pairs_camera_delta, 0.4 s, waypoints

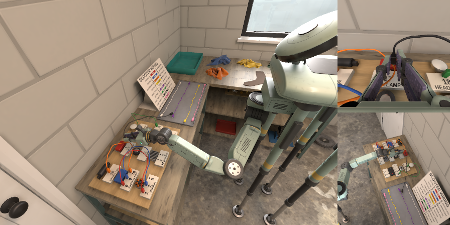R -240 148 932, -88 12 46, 29 -63 72, 12. Base. Camera 812, -5 -76 -64

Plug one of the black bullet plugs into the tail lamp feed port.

position x=+14 y=-37 z=+26 rotation rx=+0.1 ry=-0.1 rz=+0.1 grip=-5 | base forward=+0 left=+0 turn_left=+0.0
